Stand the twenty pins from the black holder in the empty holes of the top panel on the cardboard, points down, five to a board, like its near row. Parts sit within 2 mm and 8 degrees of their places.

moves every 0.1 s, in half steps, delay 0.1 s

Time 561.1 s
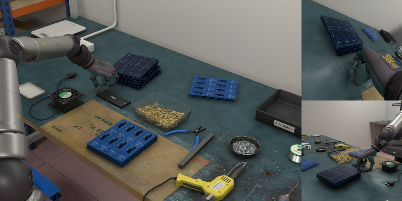C531 R451701602499599513598498521005t517533607i518561608m506543574r490540566l478539560e397621508

R501504497
hold
hold
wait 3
R499502498t500502499i500497499
R499504498t501507497i501493497m500500498r500500498l500500498
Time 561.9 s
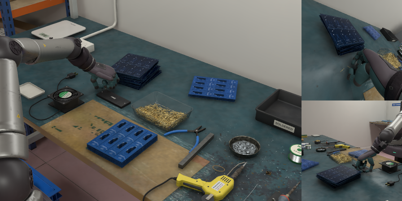C531 R451702602498599514598499521003t517534606i518560608m506543574r490540566l478539560e397621508

Rt500503499i500497499m500501500r500500499l501500500
R501502497t501507497i501493497m500500498r500500498l501500498
Rt500498500i500499500m500500501r500500501l500500501
Rt500503499i501495498m500500499r500500499l500500499
Rt499497502i499504502m500500502r500500501l500500501
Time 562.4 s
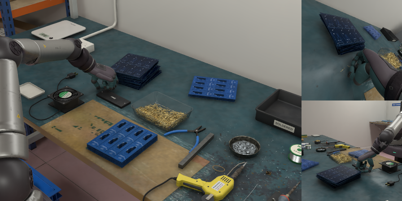C531 R451703602498599514598499521000t518538604i519555606m506543573r490540565l479539559e397621508

hold
Ri499504502
hold
Rt500499501
hold
R499500498
R499502498
R499504498
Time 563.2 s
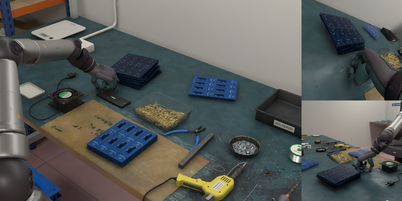C531 R451703602498599514598499521000t517536607i518558608m506543574r490540566l479539559e397621508

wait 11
R501500497
hold
hold
hold
hold
hold
hold
hold
R499502498
hold
hold
hold
hold
hold
Rt500504500i500495500
hold
Ri501495500
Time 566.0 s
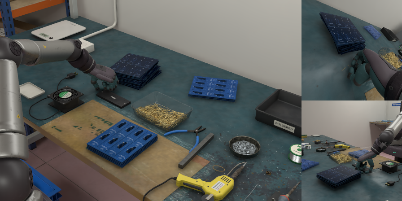C531 R451704602499599514598499521000t517537606i519556608m506543574r490540566l479539559e397622508

Rt500503500i501495500
hold
Rt500503500
Rt500501499i500497499
Rt501508496i501492495m500500498r500500498l500500498
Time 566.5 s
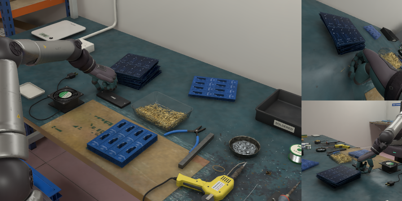C531 R452704602499599514598498521000t517540606i519552608m506543574r490540566l479539559e397622508

Rt502513492i503487491m500500497r500500497l501500497
Rt502515491i503485490m500500497
Rt502512492i503488492m500500497r500500497l501501497
Rt502509495i502491495m500500497r500500497
Rt501506497i501494497m500500497l500501498
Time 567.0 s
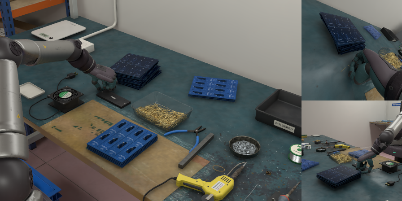C531 R451704602499599514598499521000t517541606i519551607m506543570r490540561l479540555e397622508

Rt501503498i501497498r500501498
Rm500501499r500501500l500500501
Rm500500501r500501501
hold
R499500498r500500501l500500501
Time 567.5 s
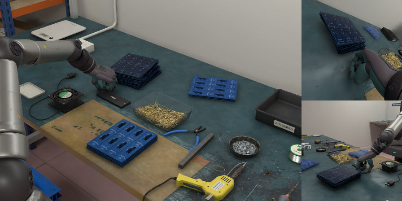C531 R451704602499599514598499521000t518541606i520551607m506543569r490541561l479540555e397622508

Rm500500501
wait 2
R499496498
R499492498
R499484498
R499480498
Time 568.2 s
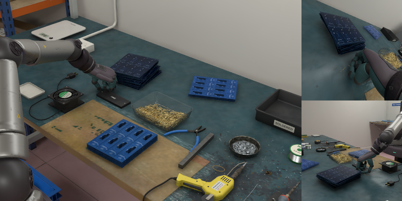C531 R451703602498599514598499521000t518541606i520551607m506543570r490541562l478540556e397621508

R499482498m500500499
Rr500500499l501500499
hold
Rm500500499
R501498497
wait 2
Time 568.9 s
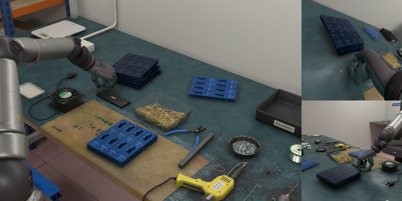C531 R451701602498599514598499521000t518541606i520551607m506543568r490541561l479540555e397621508

R503490497493488498500
R507484495485474495500
R512480491480464493500
R514482486480462493500
R516482479479462491500
R516482475479462491500
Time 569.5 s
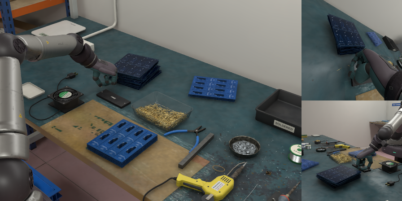C531 R453698600501600502591498540000t518541606i520551607m506543568r490541561l479540555e401617506

R517486472480462488500
R520488469480462488500
R521490464482460486500
R522490462482460486500
R523492459483462485500
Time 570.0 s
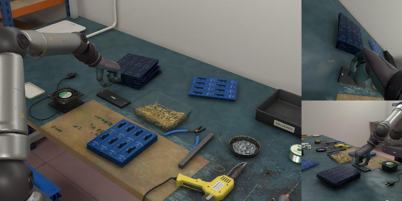C531 R458696593512599489576499566000t518541606i520551607m506543568r490541561l479540555e405610501

R523494459485462484500
R523494459486462482500
R521496460486462482500
R518498459486462482500
R518500459488462481500
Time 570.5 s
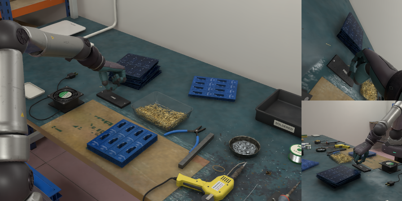C531 R463695585528594483553499585000t518541606i520551607m506543568r490541561l479540555e406604495

R517502461490460480500
R516502464492460479500
R514504469492462479500
R513504472494462479500
R510506475495462476500
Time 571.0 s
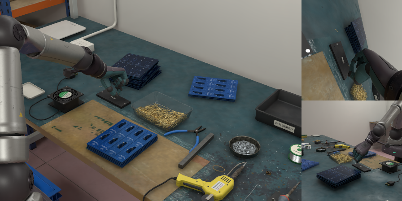C531 R468695577547587488526500597000t518541606i520551607m506543568r490541561l479540555e406599490

R507508478498462477500
R504510483498462477500
R502510489498464479500
R500506494499474485500
hold
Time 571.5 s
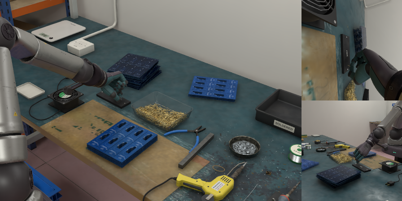C531 R469697575563578502498500600000t518541606i520551607m506543568r490541561l479540555e399601490

hold
hold
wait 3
R501500497
R501502497
hold
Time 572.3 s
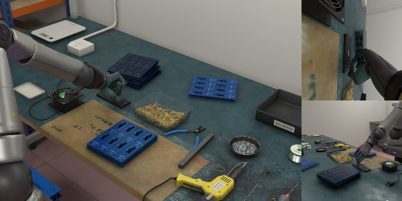C531 R470697575564577503494500600000t518541606i520551607m506543568r490541561l479540555e398601490

hold
hold
hold
hold
R499500498
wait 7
R501500497
hold
hold
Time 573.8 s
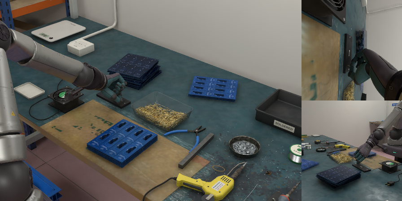C531 R469698575564577504494500600000t518541606i520551607m506543568r490541561l479540555e398602491

hold
hold
hold
hold
R499500498
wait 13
R499500498
hold
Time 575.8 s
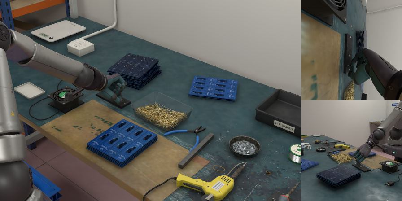C531 R469698575564577503494500600000t518541606i520551607m506543568r490541561l479540555e398602491

hold
hold
hold
hold
R500496496
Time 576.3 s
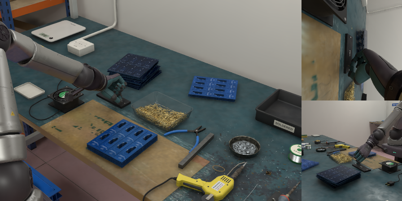C531 R469699575564577503494500600000t518541606i520551607m506543568r490541561l479540555e397602491

R500494496499500498500
R499494496498500488500
R497496499493498477500
R494498500492498467500
R496496500490496463500
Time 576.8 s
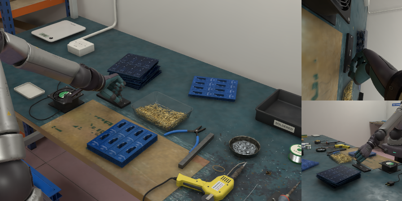C531 R469698574574568501494505600000t518541606i520551607m506543568r490541561l479540555e388607493

R495496498490496463500
R495496498491496465500
R495498498491496465500
R496500500492496467500
R497498499495496476500
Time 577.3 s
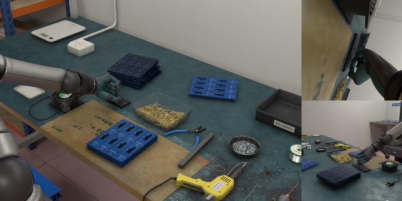C531 R469697574588548500493513599000t518541606i520551607m506543568r490541561l479540555e368624497

R499498498
R501498497500500496500
hold
hold
hold
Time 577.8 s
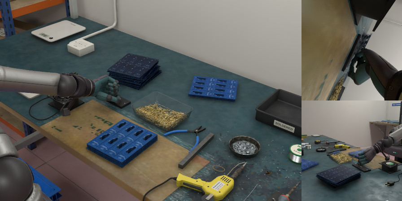C531 R469697575590543500493514599000t518541606i520551607m506543568r490541561l479540555e364629497

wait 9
R501500497
hold
hold
hold
hold
hold
hold
hold
R499500498
hold
hold
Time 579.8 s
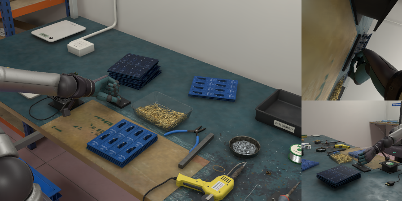C531 R469697575590543500493515599000t518541606i520551607m506543568r490541561l479540555e364630497

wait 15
R499500496
hold
hold
hold
hold
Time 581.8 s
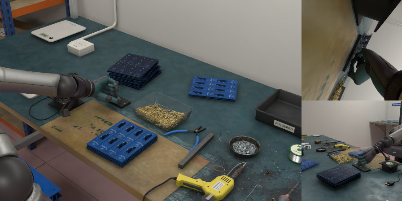C531 R469697574590543500493514599000t518541606i520551607m506543568r490541561l479540555e364630497

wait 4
Rm500501499r500501499l500500499
Rm500501498r500501498l500501499
Rt500502499i500497499l500501499
Ri500498499
Rm500500501r499500500
Rl500499501
Rr500500501
hold
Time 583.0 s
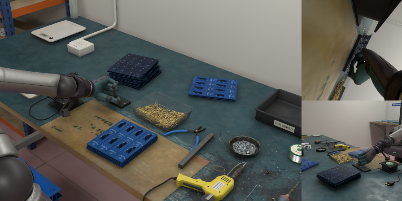C531 R469697574590543500493514599000t518541606i520551607m506544567r490542560l478540555e364630497

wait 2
R499498496t500501499
Rm500499501
hold
Ri500498499r500500501
hold
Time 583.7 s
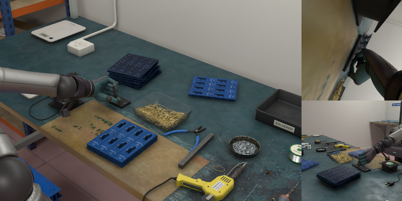C531 R468697574590543500493514599000t517540606i519551607m506543568r490542561l478540555e363630497

hold
Rl501500501
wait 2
Rm500500501
Ri500499499r500499500
Rr500499501
Rt500501500m500500501l500500501
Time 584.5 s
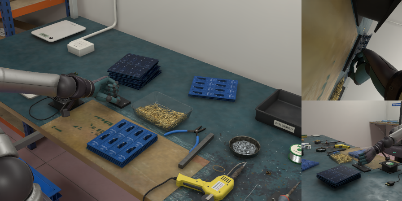C531 R468697574590543500493514599000t517540606i519551607m506543569r490541562l479540556e363630497

Ri500499500
Rm500500501
hold
Rm500501501r500500501
R499500498
hold
R497500497
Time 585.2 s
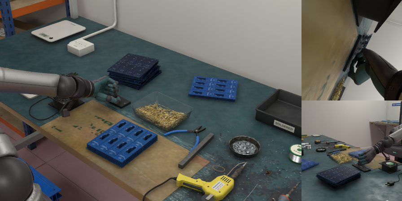C531 R468698574590543500493514599000t517540606i519551608m507544570r490541563l479540557e363630497

hold
Rm500500501
hold
hold
hold
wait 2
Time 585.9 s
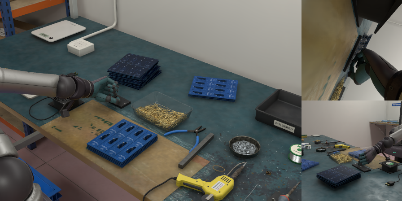C531 R468698574590543500493514599000t517540606i519551608m507544571r490541563l479540557e363630497

hold
R499498498
hold
hold
hold
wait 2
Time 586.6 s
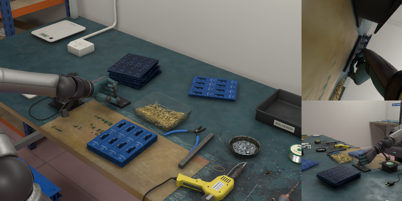C531 R468698574590543500493514599000t517540606i519551608m507544571r490541563l479540557e363630497

hold
R499500496
R497500497
hold
hold
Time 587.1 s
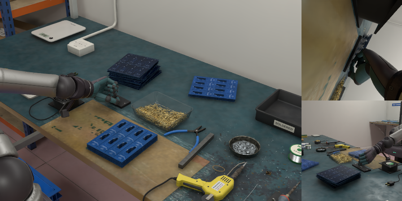C531 R468698574590543500493514599000t517540606i519551608m507544571r490541563l479540557e363631497

hold
Rl500500501
hold
hold
hold
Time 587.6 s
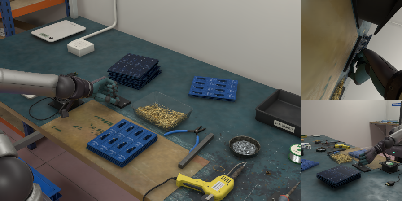C531 R467698574590543500493514599000t517540607i519552608m507544571r490541563l479540557e363631497

Rt500501499i500499499
Rt500498500i499503500m500500501r500500501l500499501
Rt500494501i499508500m500500502r500500502l500500501
Rt500494500i499508500l500500502
Ri499506500m499500502r500500502
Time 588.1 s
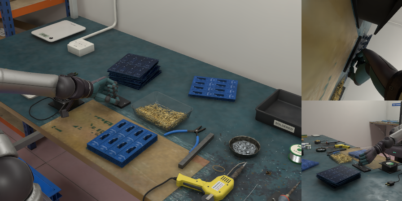C531 R467698574590543500493514599000t517537607i518557608m507544572r490541565l478539558e363631497

hold
Rl501499500
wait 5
R501494497
R501490497
R501488497502506506500
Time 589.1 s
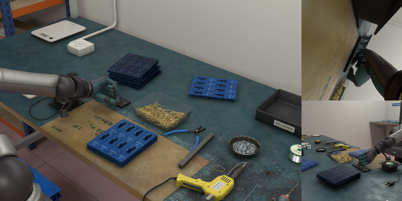C531 R467698574590543500493514599004t517534606i518561608m506544574r490541566l479539559e363630497

R501490497503518514500
R500490500506530521500
R500490500508536527500
R500492500511538528500
R501492497513538527500
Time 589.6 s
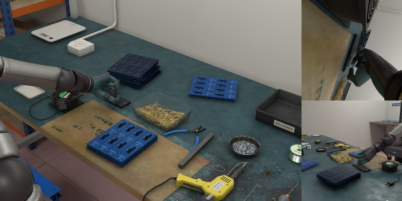C531 R467696574583555487509511599004t517534606i518561608m506544574r490541566l479539559e375617496

R501494497513536527500
R503494497514536525500
R504494499516536524500
R504496499518536523500
R501496497519536523500
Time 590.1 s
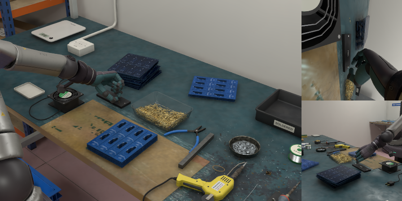C531 R467696573565571473534505594004t517534606i518561608m506544574r490541566l479539559e384612496

R503496497519534523500
R501496497521534522500
R503498497521534520500
R503498497522534519500
R502500495524534517500
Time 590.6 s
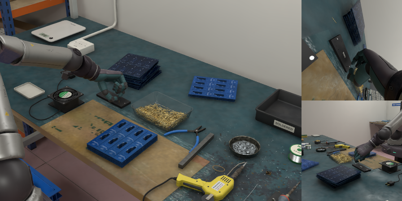C531 R467696573544585470557499582004t517534606i518561608m506544574r490541566l479539559e388611497

R502498495525534516500
R503498497525532514500
R501500497521526511500
R501500497
R499500496505506502500
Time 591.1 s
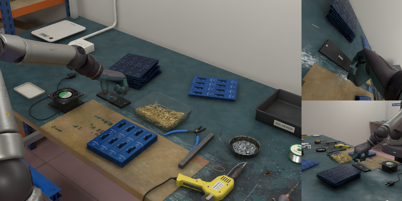C531 R467697573528593478576493565004t517534606i518561608m506544574r490541566l479539559e388611498

R501498497
R501498497
hold
hold
Re508496499
Re524486495
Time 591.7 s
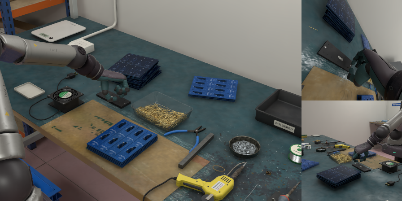C531 R467697573528594478576493565004t517534606i518561608m506544574r490541566l479539559e389611498

Re539476491
Re550472490
Re553472488
Re558474488
Re560476488
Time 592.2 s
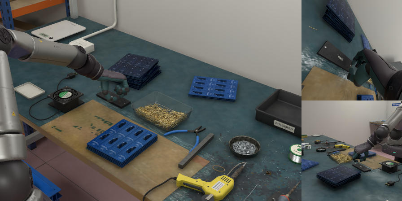C531 R467697573528594478576493565004t517534606i518561608m506544574r490541566l479539559e399605495

Re560480488
Re556484489
hold
hold
hold
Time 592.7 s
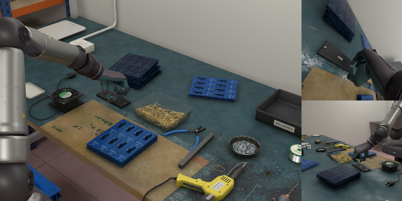C531 R467697573528594478576493565004t517534606i518561608m506544574r490541566l479539559e408602493

hold
hold
R500504496
R502508495
R502510495
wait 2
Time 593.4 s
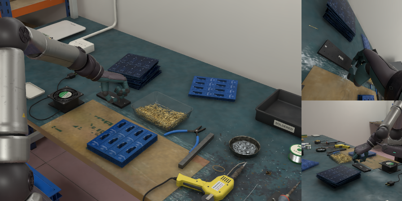C531 R467698573528594478576493565004t517534606i518561608m506544574r490541566l479539559e408603494

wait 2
Rt501505500i501495500
hold
Rt500504500i500495500
Ri501495500
Ri501495499
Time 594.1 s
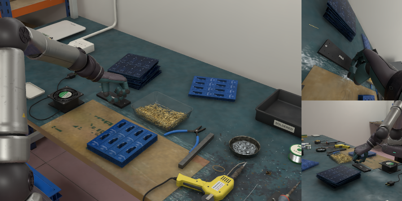C531 R467699573528594478576493565000t518538606i519556608m506544574r490541566l479539559e408603494

Rt500497500i500499499
Rt500503498i500495498m500500499r500500499
Rt501509495i501491495m501500497r500500497l500500498
Rt502514492i503486492l500500497
Rt502514492i502487491m500500497r500500497l501500497
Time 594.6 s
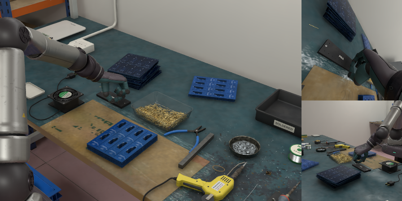C531 R467698573528594478576493565000t518539605i521551607m506544572r491540564l479539558e408603494

R499498498t502515491m500500497r499500497l501501497
Ri503486490m500500497
Rm500500497r500500497l500500498
Rm500500497l500500498
R501496497m500500497r500501497l500500498
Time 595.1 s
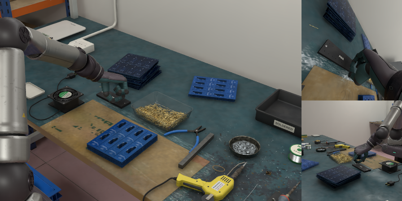C531 R467698573528594478576493565000t517540606i519551608m507544567r490540560l479539554e408603494

R501492497
R501490497m500500497r500501498l500501498
hold
Rm500501498r500501498l500501499
R499498498
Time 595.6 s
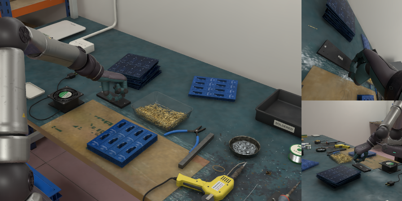C531 R467697573528594478576493565000t517540606i519550608m507544563r490541557l479540551e408602493

hold
hold
R499496498
R501494497
R501492497
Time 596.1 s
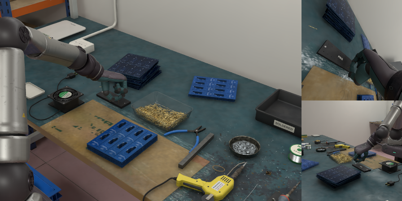C531 R467697573528594478576493565000t517540606i519551608m507545563r490542556l478541551e408602493

R501490497
R499488498
R499484498
R500478496
R502470493
